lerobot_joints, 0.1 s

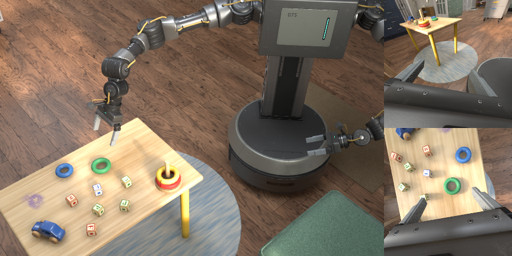R joints 60 73 -60 57 -63 -17 -70, 514 -775 638, 30 -28 -91, -69 -73 0, 110. L joints 60 38 -128 98 20 18 -153, 384 65 507, 1 -94 -33, -95 9 -31, 110. Torso joints 488. Camera 1736 -315 1896, -71 -6 -70, -9 100 0
{"right_j1.pos": 60.3, "right_j2.pos": 73.1, "right_j3.pos": -59.7, "right_j4.pos": 57.1, "right_j5.pos": -63.1, "right_j6.pos": -16.9, "right_j7.pos": -69.9, "right_grip.pos": 100, "left_j1.pos": 59.8, "left_j2.pos": 37.9, "left_j3.pos": -128.3, "left_j4.pos": 98.5, "left_j5.pos": 19.5, "left_j6.pos": 18.1, "left_j7.pos": -152.8, "left_grip.pos": 100, "t1.pos": 487.9}

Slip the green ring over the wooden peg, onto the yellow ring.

{"right_j1.pos": 60.5, "right_j2.pos": 72.7, "right_j3.pos": -59.9, "right_j4.pos": 54.5, "right_j5.pos": -62.1, "right_j6.pos": -16.1, "right_j7.pos": -72.1, "right_grip.pos": 100, "left_j1.pos": 59.8, "left_j2.pos": 37.9, "left_j3.pos": -128.3, "left_j4.pos": 98.4, "left_j5.pos": 19.5, "left_j6.pos": 18.1, "left_j7.pos": -152.8, "left_grip.pos": 100, "t1.pos": 487.9}
